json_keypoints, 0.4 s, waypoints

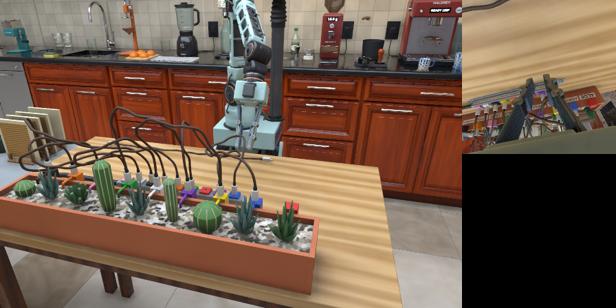R 493 138 111, 55 -2 -84, 1 100 -1, 23. Base. Camera 1402 372 508, -87 -27 -42, -28 96 -2
{"arm": {"points": [427.5, 139.4, 211.5, 492.8, 116.2, 111.2, 493.4, 159.1, 110.8]}, "base": [0.0, 0.0, 0.000]}

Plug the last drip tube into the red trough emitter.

{"arm": {"points": [408.7, 134.7, 217.4, 451.3, 121.0, 104.0, 460.7, 162.3, 110.6]}, "base": [0.1, 0.0, 0.000]}
